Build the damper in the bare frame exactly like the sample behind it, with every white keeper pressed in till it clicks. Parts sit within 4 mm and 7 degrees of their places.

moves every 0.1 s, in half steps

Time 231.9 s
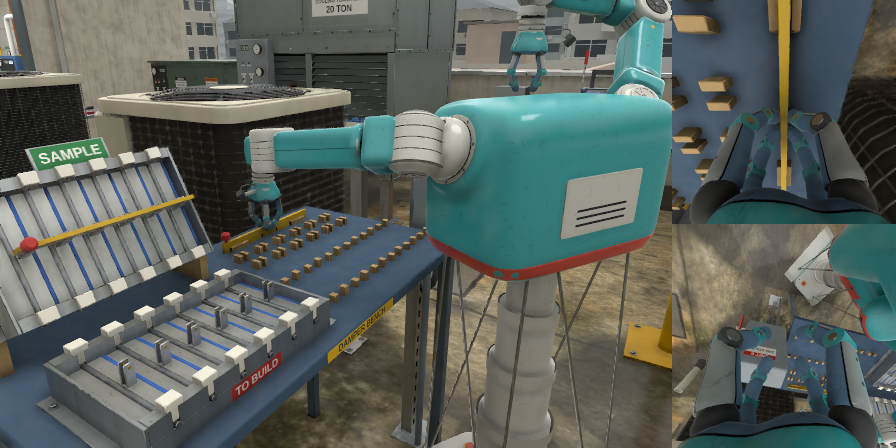C520 R617524559500600500409500458040t500473623i526500623m500526623r474500623e688484568 L450615568500600500402500482013t500513624i513500624m500487624r487500624e467549498

Lt500476485i470500478m500529479r528500479
Lt500468475i461500462m500539463r538500463
Lm500538462
L501492499m500537464r537500465
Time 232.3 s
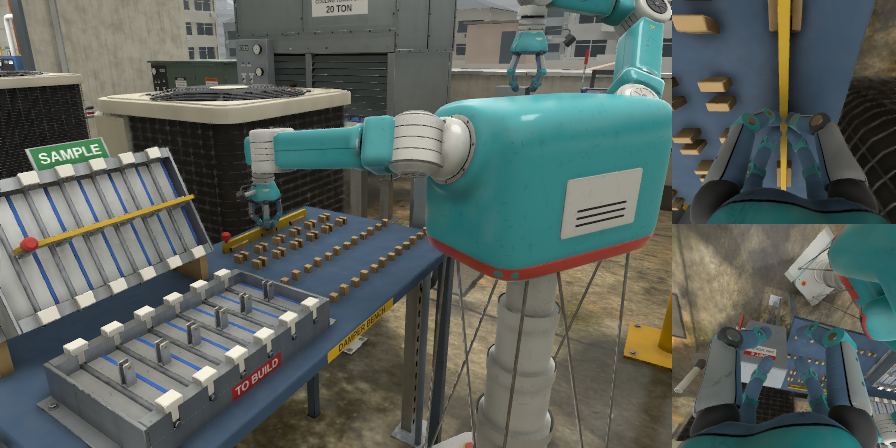C520 R617524560500600500409500458040t500473623i526500623m500526623r474500623e688484568 L450616568500600500402500482007t500510623i511500623m500489623r489500622e467549498

L501470499
L501444499i462500462m500538463r537500464
L501416499
L504400493499500499500i461500461m500538461r537500463
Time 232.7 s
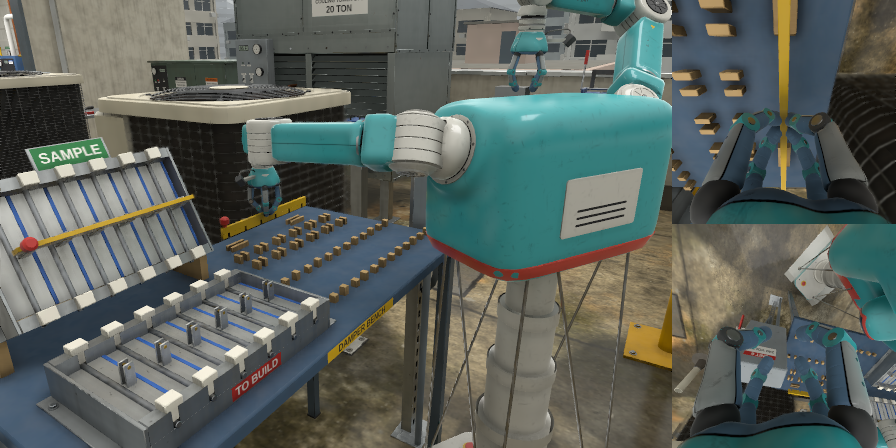C520 R617524559500600500409500458040t500473623i526500623m500526623r474500623e688484568 L450603568500600500402500482007t500510623i511500623m500489623r489500622e465544497

L518410473497500497500
L535434448497500494500
L549464425497500494500
L558486413497500494500
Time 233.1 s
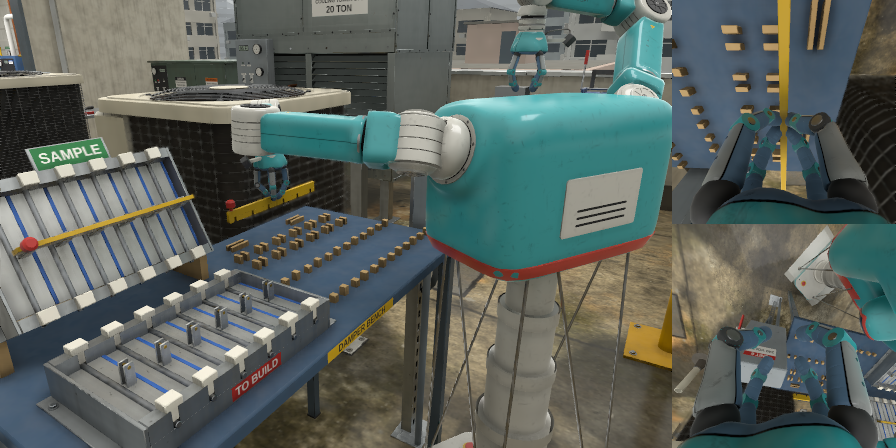C520 R617524559500600500409500458040t500473623i526500623m500526623r474500623e688484568 L459591556503600498402503482007t500510623i511500623m500489623r489500622e460536487

L562498409494500494500e477480421
L559498406496500493500
L550498401494500492500
L539498398494500492500
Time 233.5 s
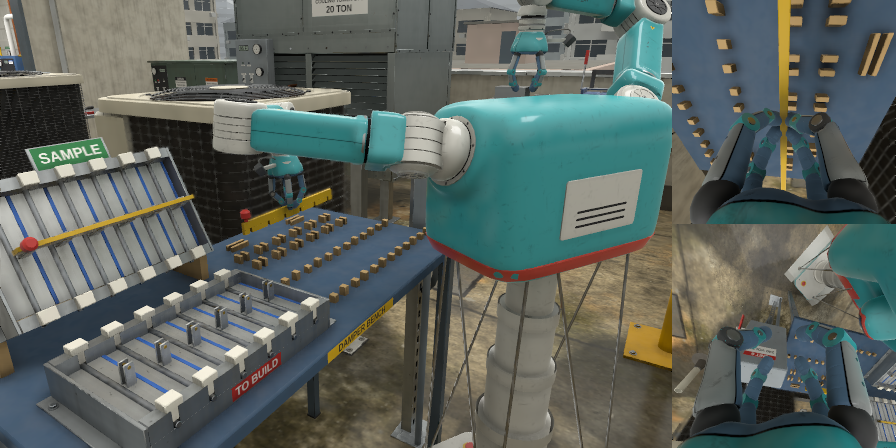C520 R617523559500600500409500458040t500473623i526500623m500526623r474500623e688485568 L471591535508600494402507482007t500510623i511500623m500489623r489500622e456532469

L524498394496500493500
L511498392496500493500
L498498391494500492500
L485498393494500492500
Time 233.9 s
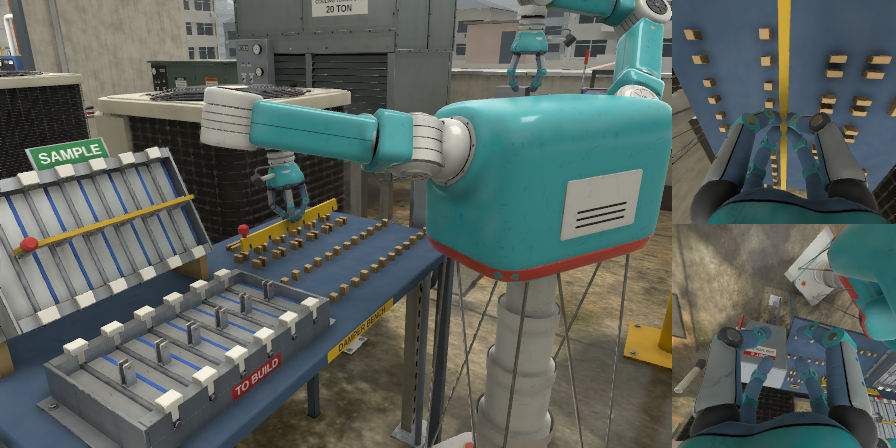C520 R617524559500600500409500458040t500473623i526500623m500526623r474500623e688485568 L472592511514599491402512482007t500510623i511500623m500489623r489500622e457526448

L476496394496500493500
L468496398494500494500
L464498400494500494500
L463498398496502493500
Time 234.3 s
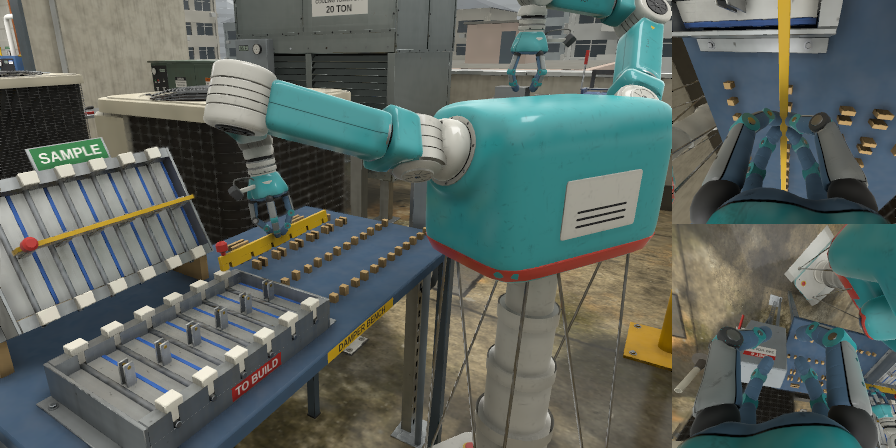C520 R617524559500600500409500458040t500473623i526500623m500526623r474500623e688485568 L466592491518598488403515481007t500510623i511500623m500489623r489500622e464516429

L460496398496500493500
L460496398494500494500
L461498400494500494500
L461498400494500494500
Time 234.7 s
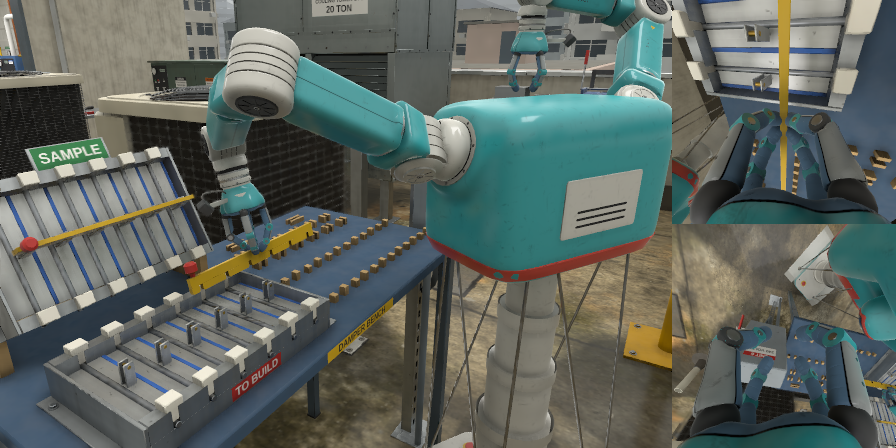C520 R617524559500600500409500458040t500473623i526500623m500526623r474500623e688485568 L457592466524596484404520480007t500510623i511500623m500489623r489500622e474508418

L461496400496500493500
L461496400497500494500
L461498397496502496500e523488477
L461498400496502496500
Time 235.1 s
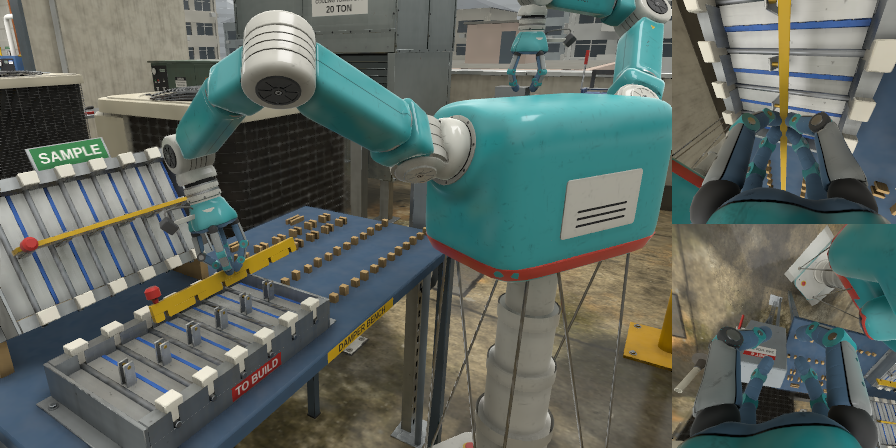C520 R617523559500600500409500458040t500473623i526500623m500526623r474500623e688484568 L449591444528594482405524480007t500510623i511500623m500489623r489500622e480503413

L463498404497500497500
L467500411
L476508434
L484514459
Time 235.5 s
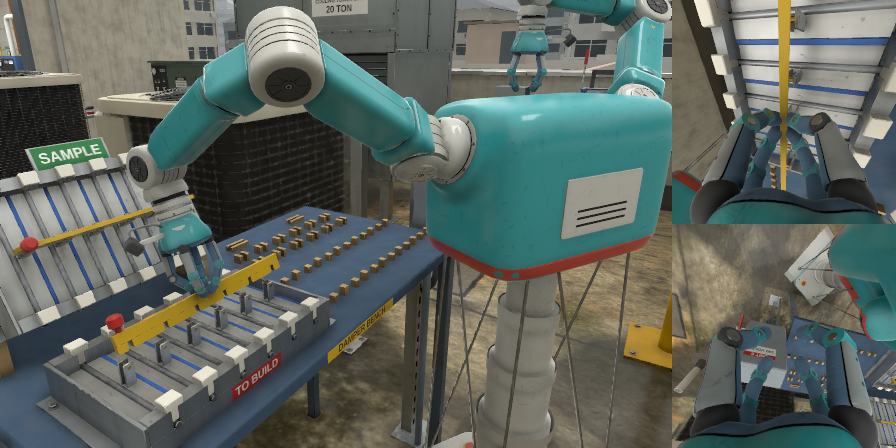C520 R617524559500600500409500458040t500473623i526500623m500526623r474500623e688484568 L442593427529594481405525480007t500510623i511500623m500489623r489500622e482502411

L491508480
hold
hold
hold
hold
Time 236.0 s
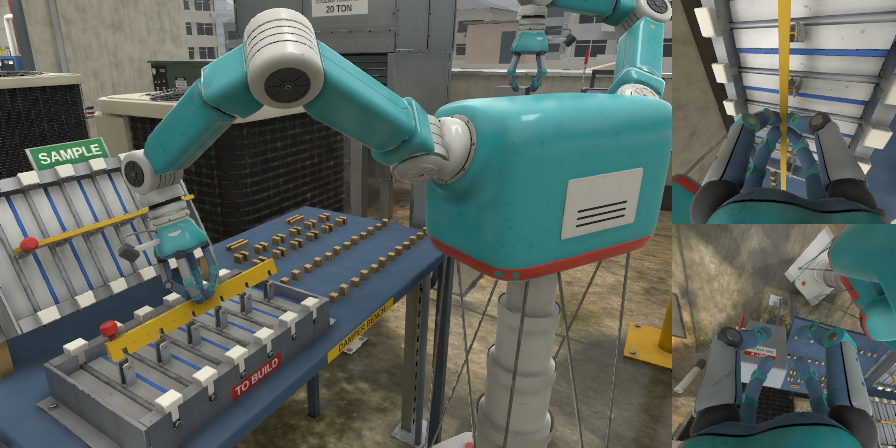C520 R617523559500600500409500458040t500473623i526500623m500526623r474500623e688484568 L442594425529594481405525480007t500510623i511500623m500489623r489500622e481503412

hold
L501498501
hold
hold
Li461501461m500539460r538501463
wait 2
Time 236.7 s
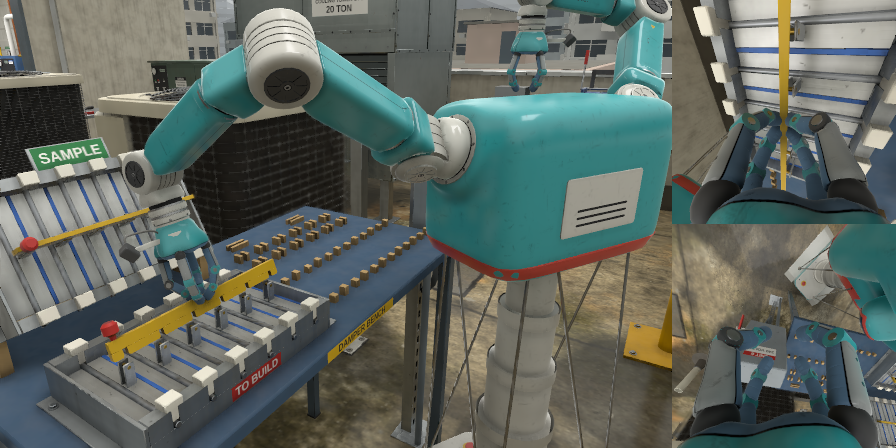C520 R617524559500600500409500458040t500473623i526500623m500526623r474500623e688484568 L442594425529594481405525480007t500510623i511500623m500489623r489500622e481503412

L499504499496500496500
L496508499494498494500
L496510499
L499508499
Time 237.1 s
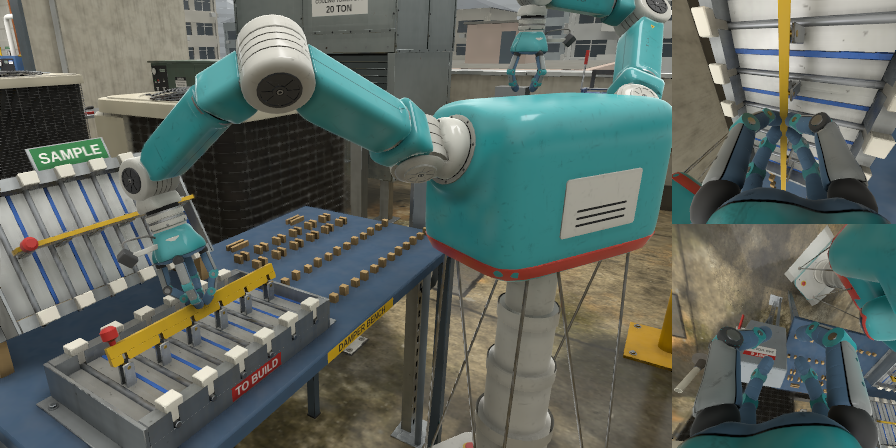C520 R617524559500600500409500458040t500473623i526500623m500526623r474500623e688484568 L441597425531593479406527478007t500510623i511500623m500489623r489500622e479505413

L500504500501500501500
L499500501504500507500
L501500499510500516500
L506502494516500524500i461501461r537501463
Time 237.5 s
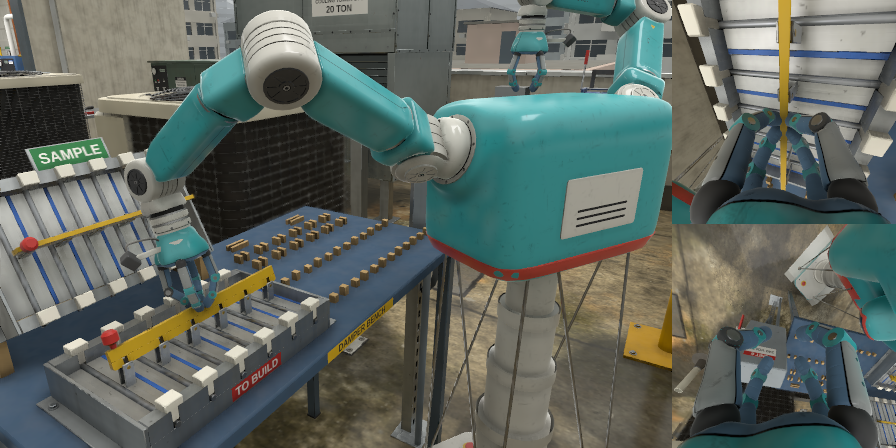C520 R617524559500600500409500458040t500473623i526500623m500526623r474500623e688484568 L441598425524596484404521480007t500510623i511500623m500489623r489500622e481503412

L508504491518500527500i461501461r537501463e547482467
L510506493518500527500i461501461r537501463
L508506494516500521500i461501461r538501463
L507504496513500516500i461501461r538501463
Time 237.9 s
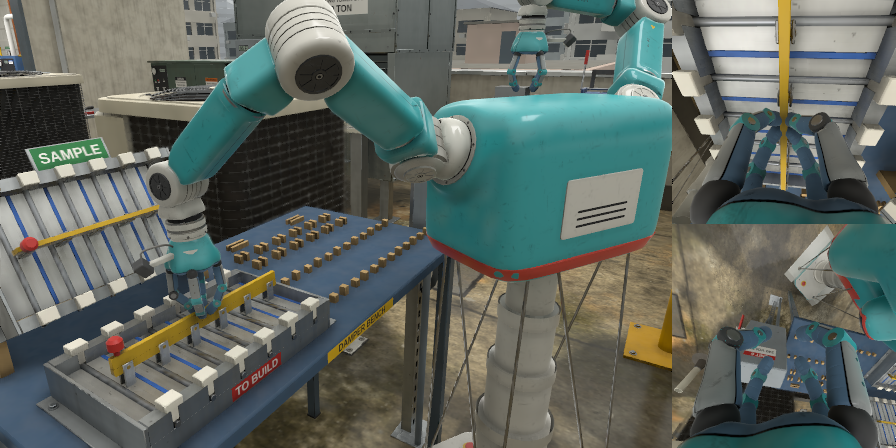C520 R617523559500600500409500458040t500473623i526500623m500526623r474500623e688484568 L443600424506600496402506481007t500510623i511500623m500489623r489500622e490500406

L504502499507500510500i461501461r538501463
Lt500471477i461501461r538501463
L501498499i461501461r538501463
Li461501461r538501463
Lt500477484i468501473m500533472r531501474
L501500499t500492496i487501493m500513493r512501493
Lt500501500i501500500m500499500r499500500
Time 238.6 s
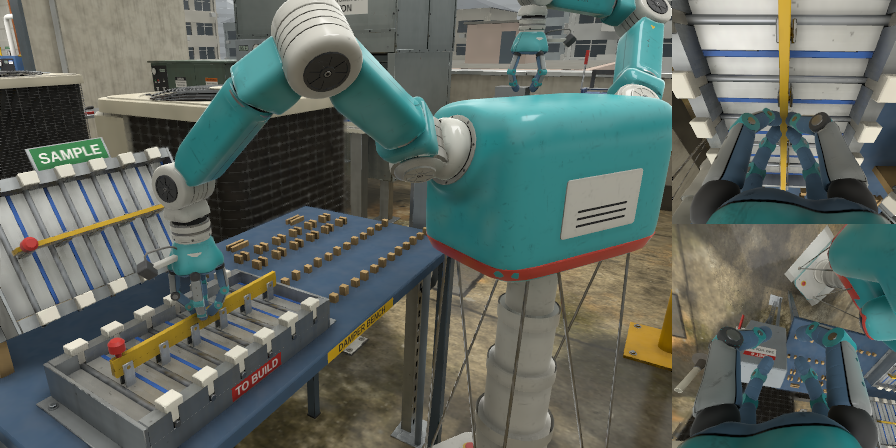C520 R618524559500600500409500458040t500473623i526500623m500526623r474500623e688484568 L443600424503600498402503482010t500511623i512500623m500488623r488500623e492499405

Lt500502500i502500500m500498500r498500500
Lt500503500i503500500m500497500r497500500
Lt500503500i504500500m500496500r496500500
L500494500t500512499i512500499m500488499r487500500
L500472500t500523498i521500499m500479499r477500499
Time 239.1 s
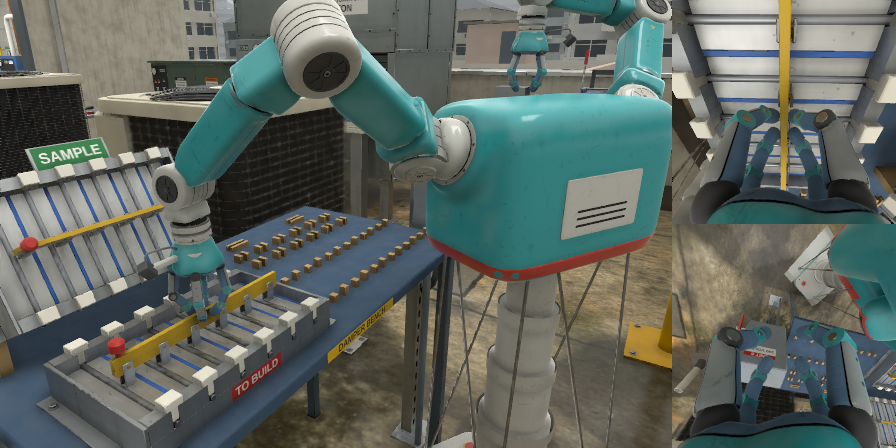C520 R617524559500600500409500458040t500473623i526500623m500526623r474500623e688484568 L443600424504600498402503482021t500517623i517500623m500483623r483500623e492499405

L501450504t500527499i525500500m500475500r474500500
L510438527t500526500i527500500m500473500r472500500
L520436554t500517501i521500501m500480501r481500501e523482497
L527448578i513500500m500487500e511486503
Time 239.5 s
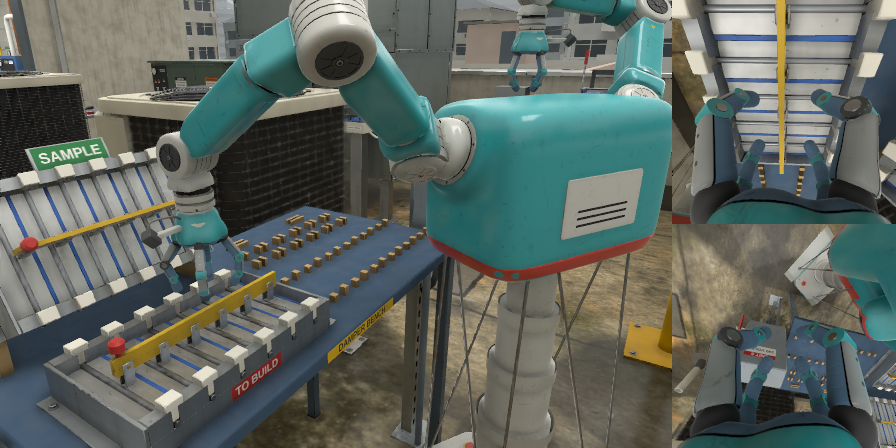C520 R617523559500600500409500458040t500473623i526500623m500526623r474500623e688484568 L445588430503600498402503481081t500548623i546500623m500454623r453500623e498495404

L531462590e497490511
L533470595e487494516
L533470595
L533470592
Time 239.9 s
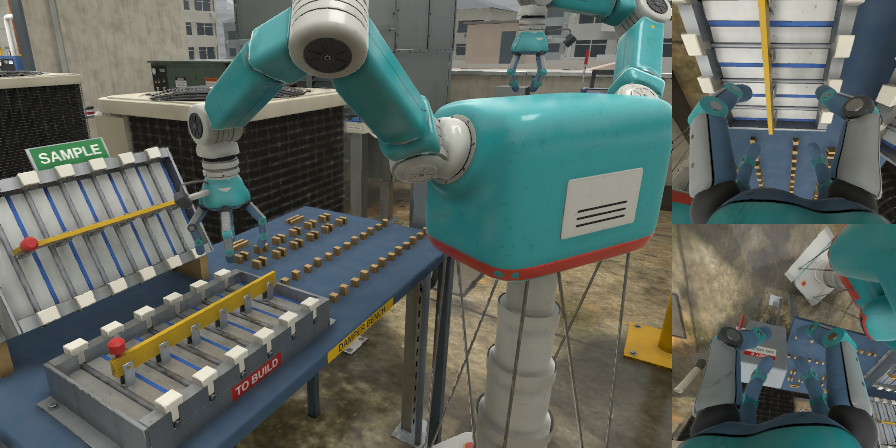C520 R617524559500600500409500458040t500473623i526500623m500526623r474500623e688484568 L452581451503600498402503481089t500551623i552500623m500449623r449500623e496493407

L530472583
L523480565
L514486545501500499500
L507492521
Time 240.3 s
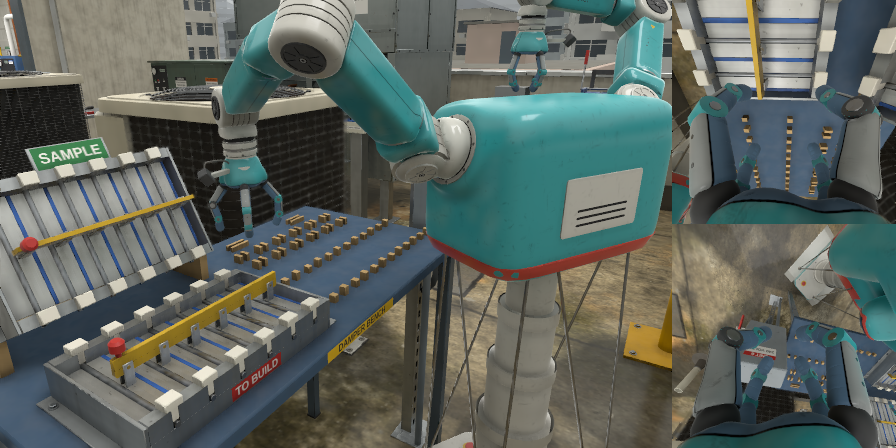C520 R617524559500600500409500458040t500473623i526500623m500526623r474500623e688484568 L457576466503600498402503481090t500551623i552500623m500448623r449500623e491494410

L503496506
hold
hold
hold
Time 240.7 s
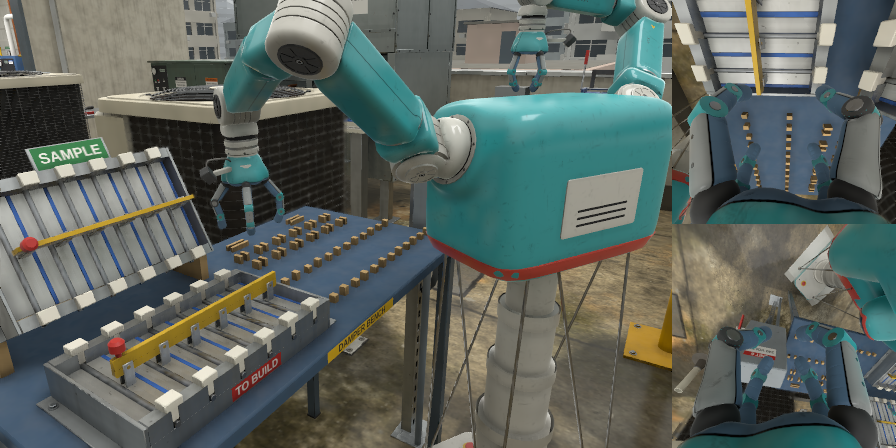C520 R617524559500600500409500458040t500473623i526500623m500526623r474500623e688484568 L457576466504600498402503481090t500551623i552500623m500448623r449500623e490494411

hold
hold
hold
hold
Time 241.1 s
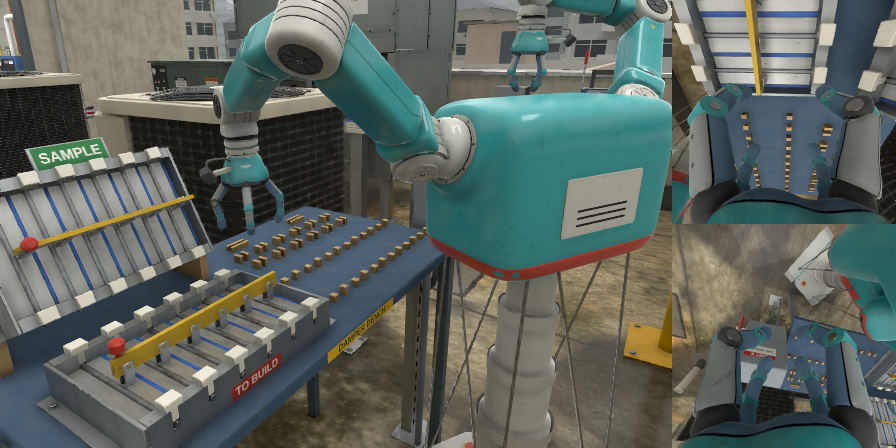C520 R617524559500600500409500458040t500473623i526500623m500526623r474500623e688484568 L457576466504600498402503481090t500551623i552500623m500448623r449500623e490494411

done
